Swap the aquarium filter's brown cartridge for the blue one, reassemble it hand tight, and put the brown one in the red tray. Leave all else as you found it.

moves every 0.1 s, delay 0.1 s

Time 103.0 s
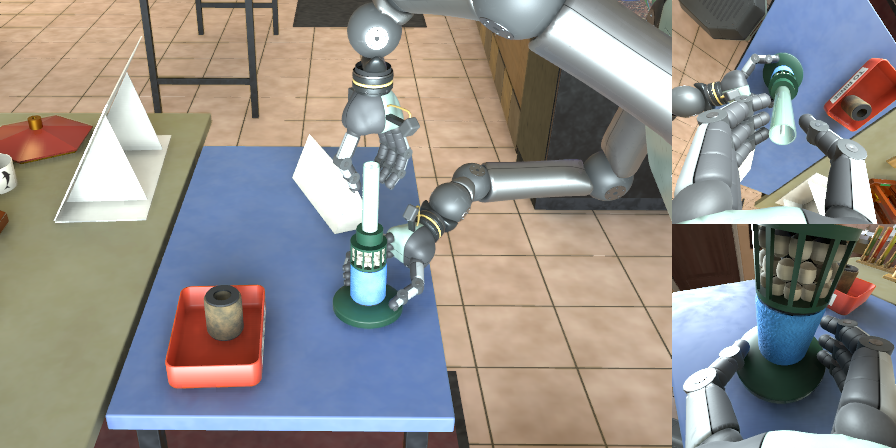C531 R516696518436529428423480560082t500449645i523549647m500549647r477548647e635680587 L514643515500600500431500428034t500527645i523476646m500476647r477476646e549554451

L501500499501446500500e499501500
L500499499501444499500e500500501
L500500499501445499500e500501502
L500499500500445500500e500501501
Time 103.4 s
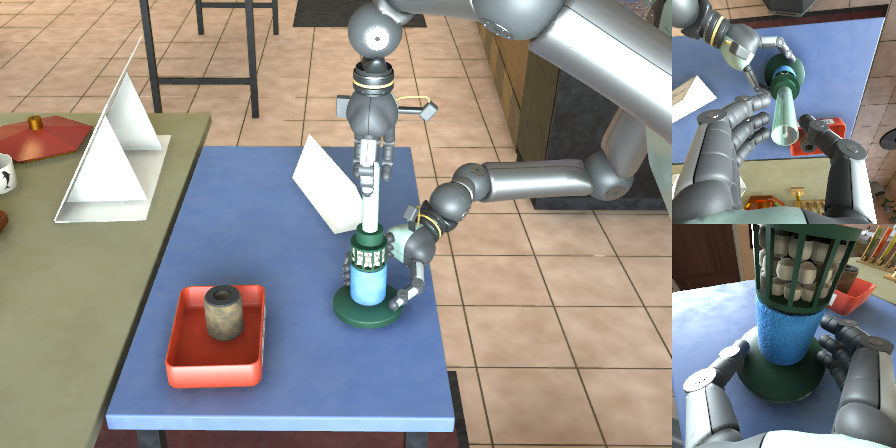C531 R516696518437529428423480560082t500449645i523549647m500549647r477548646e635680587 L514643515500600500505500400034t500527645i523476646m500476647r477476646e549553451

L500499500500445500500e500500501
L500500499501446500500e499501500
L501500499501448500500t500497499i500501500m500502499r500501500
L501500499500457500500t500494499i500504500m500506499r500505500e496507499
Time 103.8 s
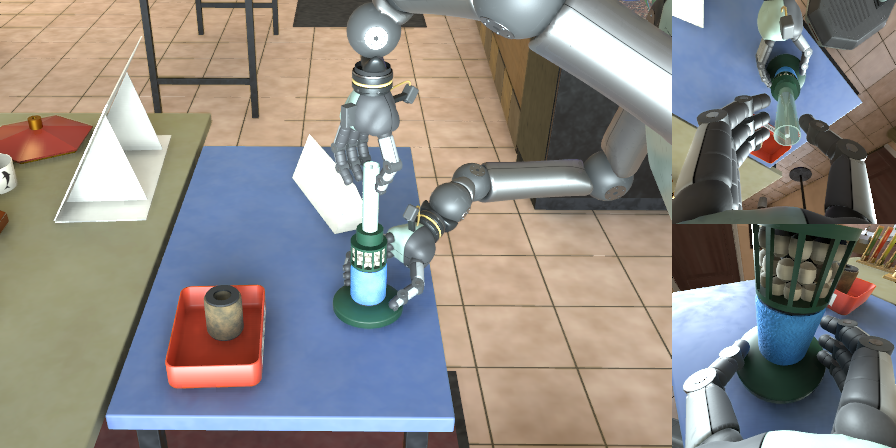C531 R516696518437529428423480560082t500449645i523549647m500549647r477548646e635680587 L514643515500600500570500429034t500527645i523476646m500476647r477476646e549553451

L500500499500468500500t500494500m500505500e500500502
Rr500496501 L500499499500483500500t500495500i500504500m500504500r500505500
Lt500501500i500504500m500504500r500504500
L500500500t500497499i500501500m500501500r500501500
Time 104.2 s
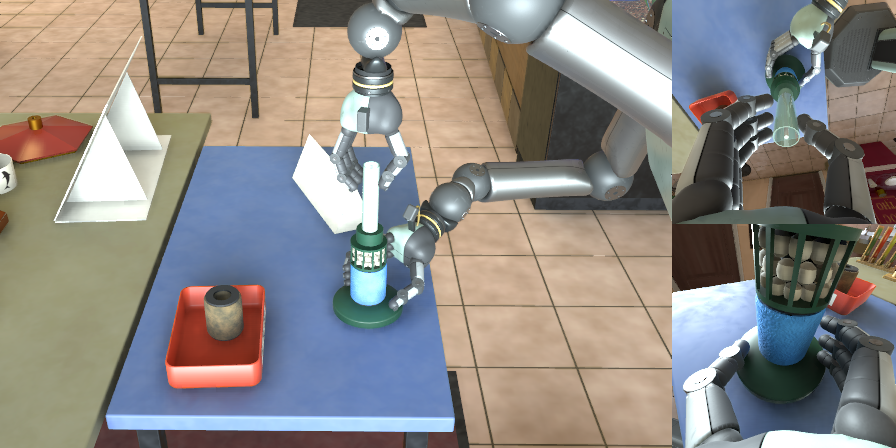C531 R516696518437529428423480560082t500450645i523549647m500549647r477549647e635680587 L514643515500600500596500471025t500523645i523480646m500481646r477481646e548554450

Rt500499500 L500500500500504500500t500490497i500503499m500503499r500503499
L501500499500523500500t500481493i500506497m500507497r500507497e504494503
Rr500495500 L501500499500543500500t500477490i500509496m500510496r500510496
Rt500499500 L500499499500553500500t500480491r500507497
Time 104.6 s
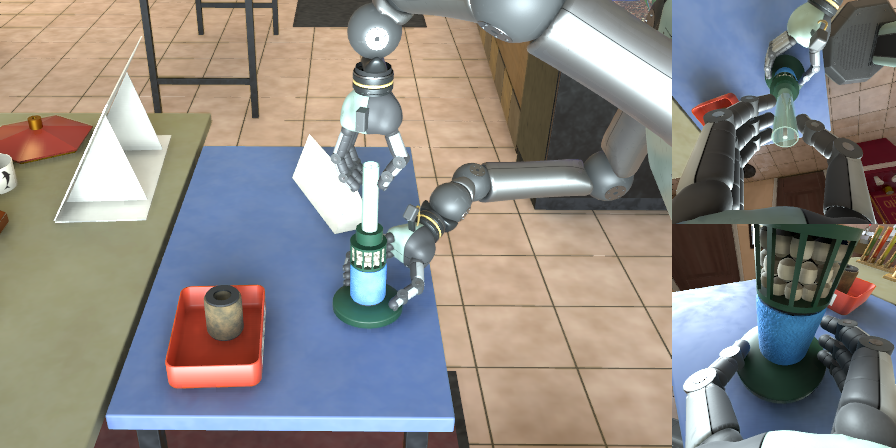C531 R516696518436529429423480560081t500450645i523549647m500549647r477549647e635680587 L514644515500600500586500450021t500519644i523485645m500481646r477486645e550552451

L498499500500556500500t500482493i500505499m500514496r500505499
L499499500500555500500t500484494
L499499500500556501500t500486495i500500501m500514496r500500501
L499499501500555501500t500487495i500499501m500513496r500499501e511487508
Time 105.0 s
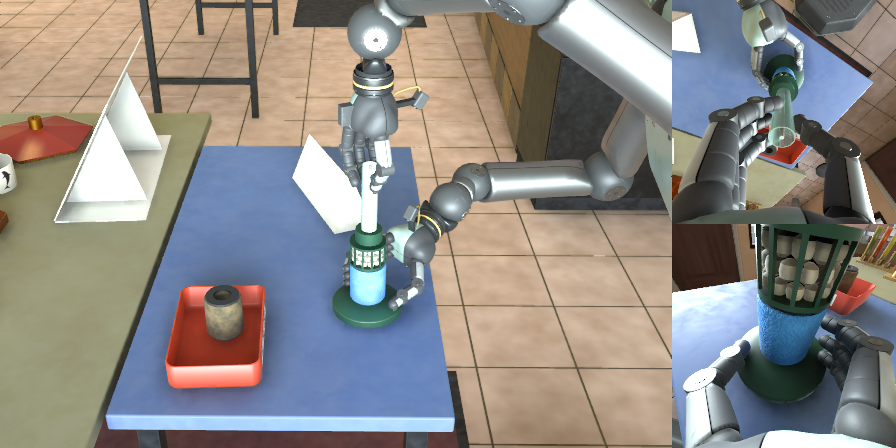C531 R516696518436529429423480560081t500450645i523549647m500549647r477549647e635680587 L514644514500600500532500405020t500518644i523490643m500480646r477492643e552549452

L499499501500555500500t500489496i500498501m500510497r500497501
L499499501499556500500t500491497i500497501m500509498r500497501
Rr500494500 L499499501499555501500t500493497i500497501m500508498r500497501e505495506
L499499501500554501500t500494498i500497501m500509498r500497501e501499503
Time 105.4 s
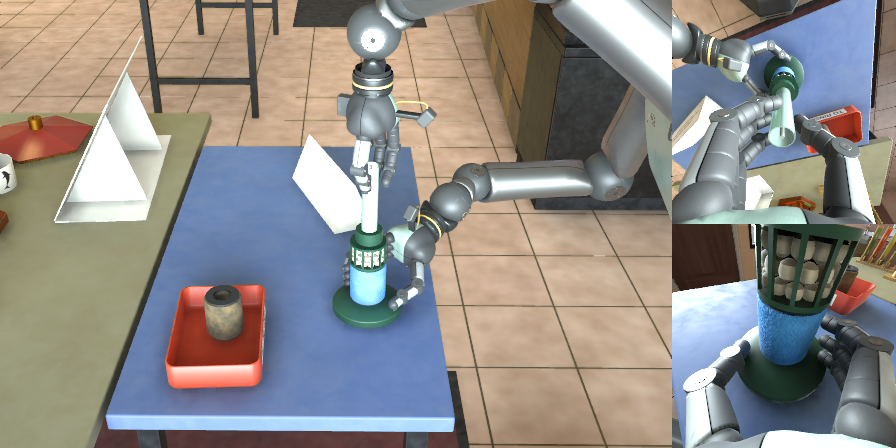C531 R516696518436529429423480560081t500450645i523549647m500549647r477549647e635680587 L514644515500600500452500412020t500518644i523489644m500480646r477490644e556544454

L499500501500556500500t500491497i500499501m500511497r500499501e500500502
L499499501500556500500t500484493i500503499m500515495r500503499e499501502
L499499501500555501500t500481492i500506498m500517495r500506498e499502502
Rr500494500 L499500501500556501500t500480491i500507498m500519494r500507497e501500503
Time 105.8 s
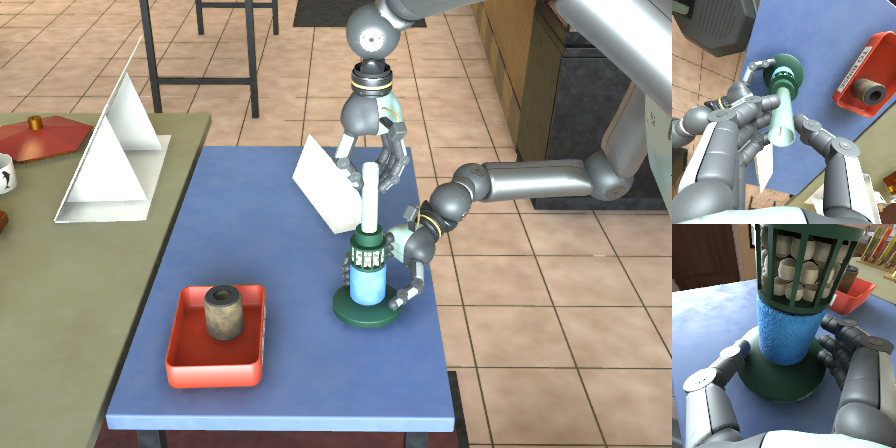C531 R516696518436529429423480560081t500450645i523549647m500549647r477549646e635680587 L514644515501600500401501484020t500517644i523488644m500479647r477489645e556544455

Rt500498500 L500499501500556501500t500482492e501500503
L501499501500554501500m500521493r500503499e500501502
L501500500500555501500t500485494i500500501m500517495r500500501e500500502
L501499500500555501500t500487495i500499501m500516496e500500502
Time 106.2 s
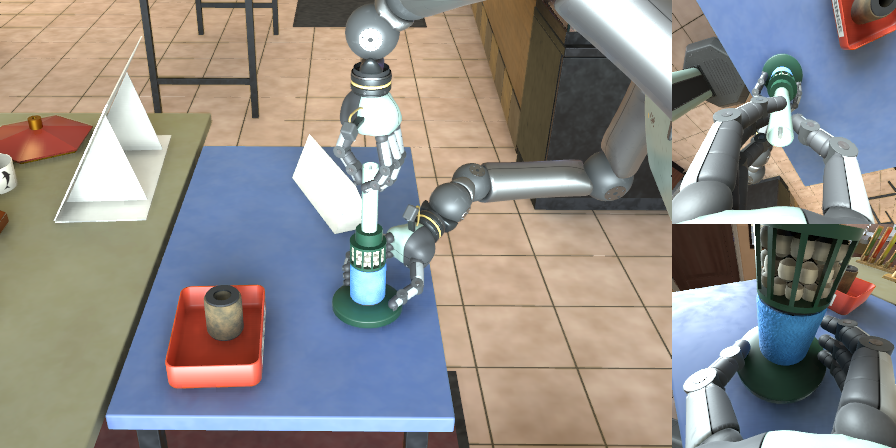C531 R516696518436529429423480561081t500450645i523549647m500549647r477549646e635680587 L514644516500600500422500563020t500516644i523494643m500478647r477495642e557544456

L501499500500554501500t500488495i500498501r500498501e499501500
Rr500493501 L501500499500554501500t500490496i500498501m500515496r500498501e500499501
Rt500498501 L501500499500555501500t500492497i500497501m500514496r500497501e501498501
L501500499500554501500t500493497r500497501e500501499
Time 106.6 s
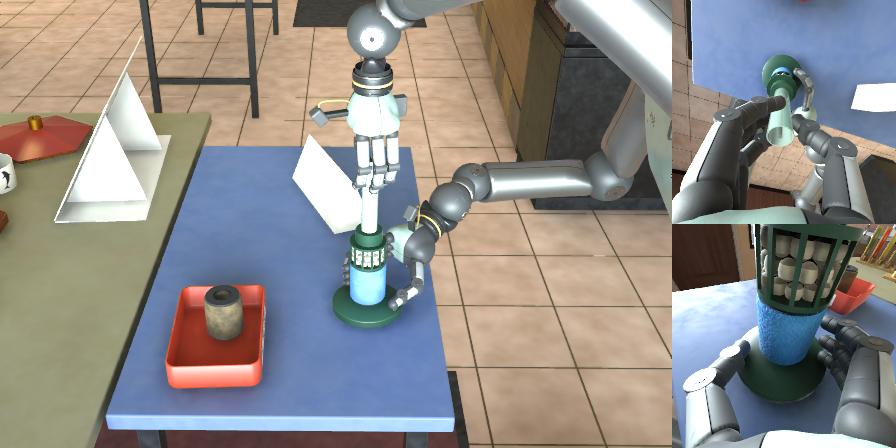C531 R516696518436529429423480561081t500450645i523549647m500549647r477549646e635680587 L514644516500600500492500600020t500516645i523492644m500478647r477493644e557543456

L500500499500555500500i500497501e499502498
Rt500497500r500493500 L500500498500554500500t500493498m500515496r500498501e499501499
L500500499500553500500t500492497i500499500m500516495e499500499
L500500499500541500500t500491497i500501500m500516495r500501500
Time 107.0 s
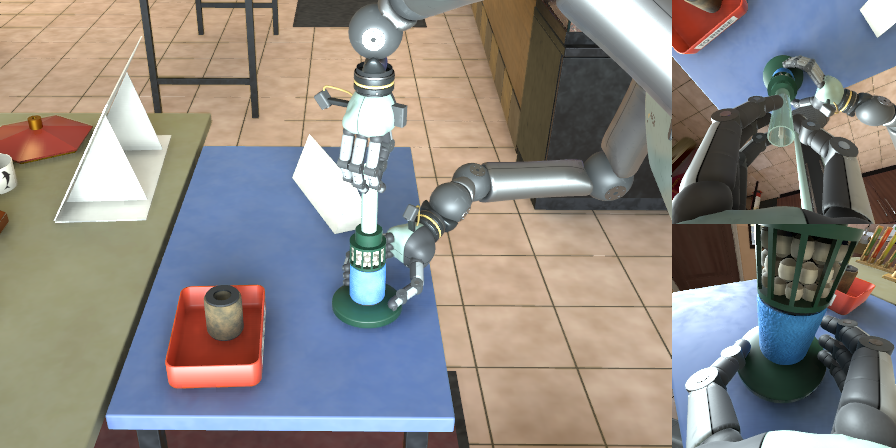C531 R516696518436529429423480561081t500450646i523549647m500549647r477549647e635680587 L514644515500600500568500574020t500517645i523489645m500479647r477490645e557543456

L500500499500526500500
L500500500501512500500
Rt500497499 L500500500501504500500i500499500m500513496r500499500
Lt500491497m500512497
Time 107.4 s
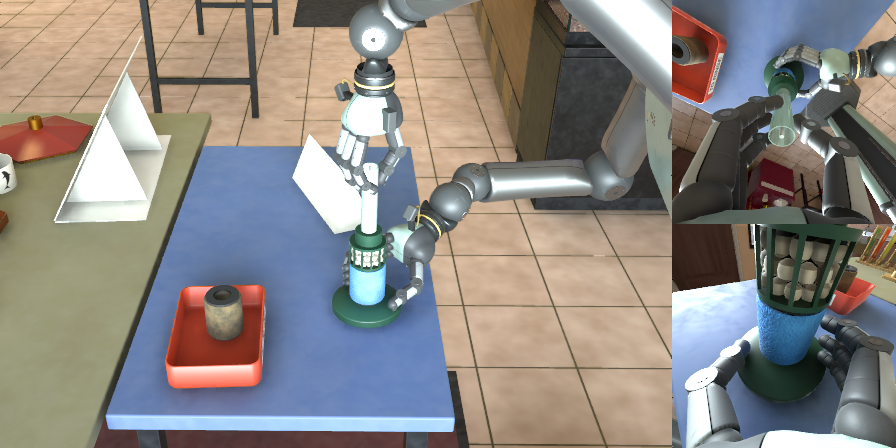C531 R516696518436529429423480561081t500450645i523549647m500549647r477549647e635680587 L514644515500600500588500547020t500518645i523490645m500480647r477491645e558542456

Lt500492497
L500500500500501500500m500513496
L500500499500509500500m500514495
L500500499500516500500
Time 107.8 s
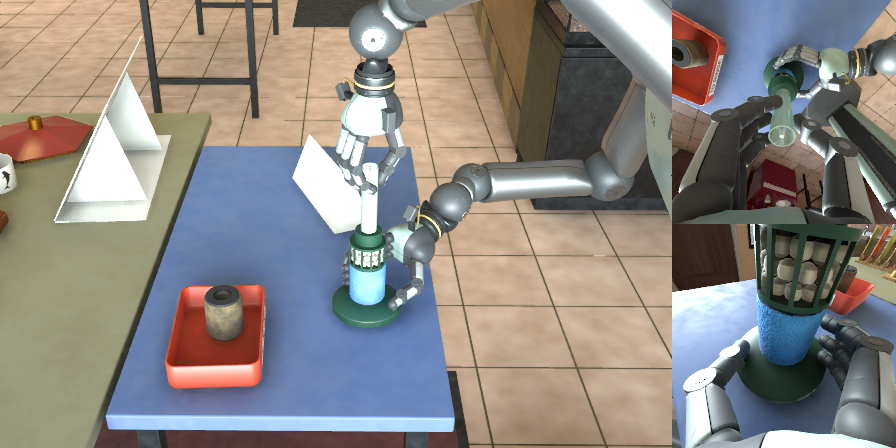C531 R516696518436529429423480561081t500450645i523549647m500549647r477549646e635680587 L514644515500600500591500542021t500518645i523489645m500480647r477490645e558542456

L501500500500512500500
Lt500490497i500501500m500514496r500501500
Lt500489496
hold
Lt500492497m500511497
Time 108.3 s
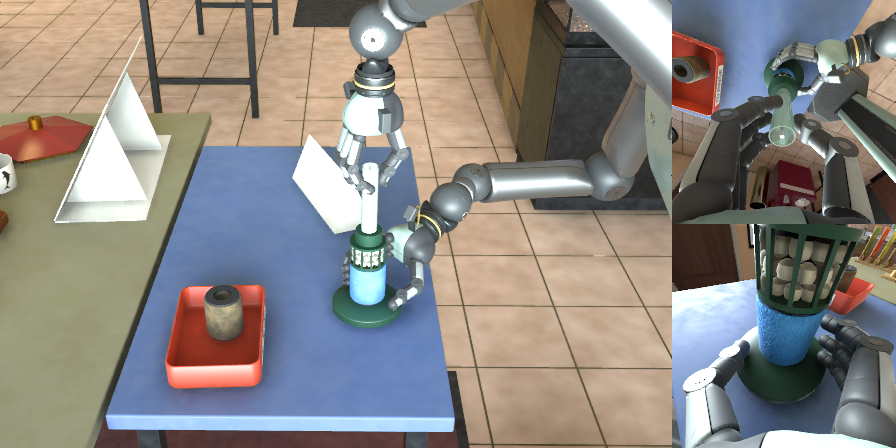C531 R516696518436529429423480561081t500450645i523549647m500549647r477548646e635680587 L515644515500600500594500533021t500518645i523490645m500480647r477491645e559541457

L500501499500499500500t500497499m500504499
L500501499500498500500t500501500i500499500m500500499r500499500
Lm500499500
Lt500501500i500498500r500498500
L500501499500500500500t500501500i500498500m500499500r500498500
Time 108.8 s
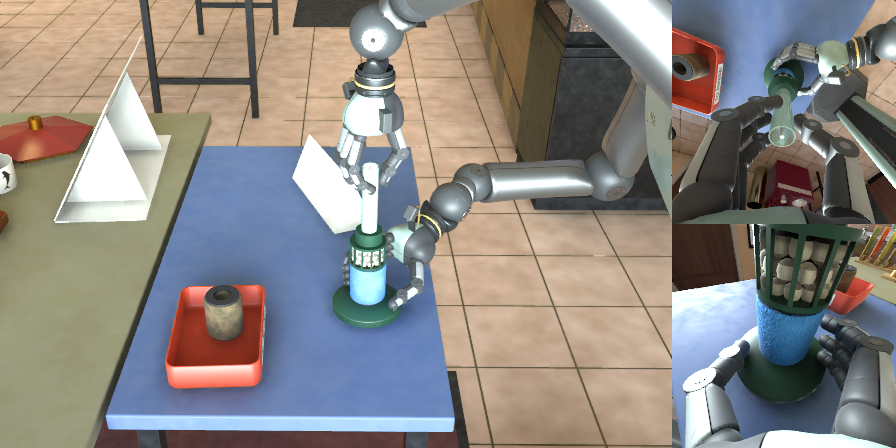C531 R516696518436529429423480561082t500450645i523549647m500549647r477548646e635680587 L515644515500600500594500535024t500520645i523489645m500478647r477490645e559541457

Rr500494501 Lt500503500i500496500m500497500r500496500
Lt500507500i500491501m500494500r500490501
Rt500498500 L500500499500497500500t500508499i500489501m500495499r500489501
L500499499500481500500t500505499i500491501m500498499r500490501
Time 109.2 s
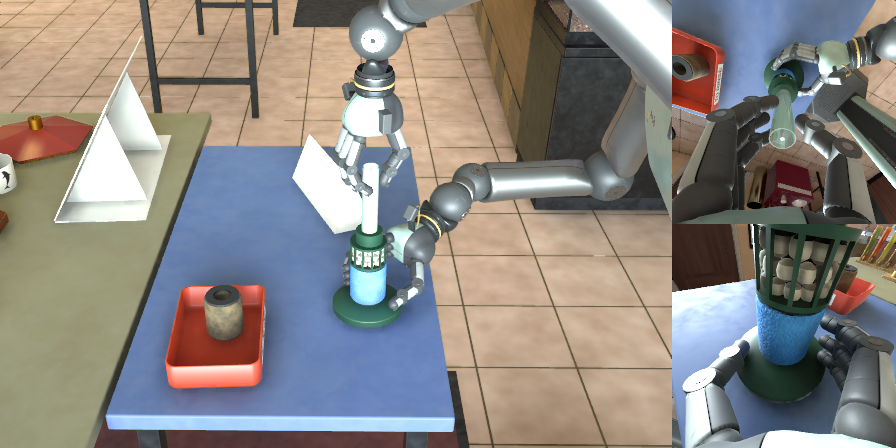C531 R516696518436529429423480561082t500449645i523549647m500549647r477548647e635680587 L514644515500600500594500535031t500523645i523483645m500475647r477484645e559541457

L499498498501464500500t500502500m500501500r500494501
L499499498501455500500i500497501m500502500
L499500498500452499500
L500500499500451499500t500499500
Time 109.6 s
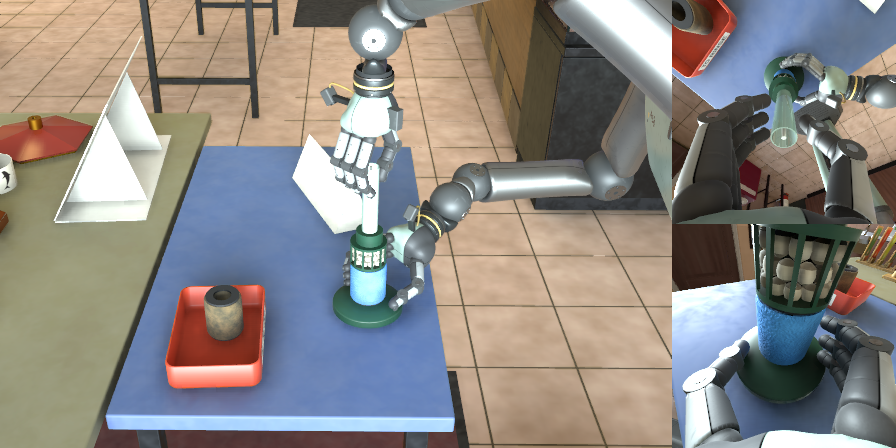C531 R516696518436529429423480560082t500449645i523549647m500549647r477548647e635680587 L514644515500600500554500584035t500527645i523476647m500475647r477476646e555545454

L500499499500451500500r500499500
L500499499500451500500
Rt500499501r500495500 L500500499501451500500
L500500499501451500500
